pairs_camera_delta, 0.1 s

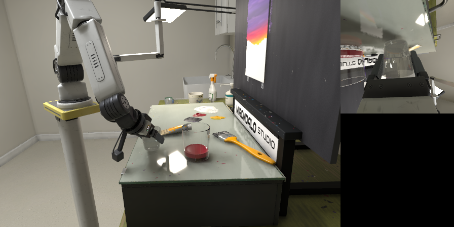R -58 76 691, 41 48 77, -85 -11 52, 58. Camera 1233, -5 -96 -29

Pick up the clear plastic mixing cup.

position x=+7 y=-26 z=-18 rotation rx=-2.7 ry=-0.3 rz=+1.6 grip=-4
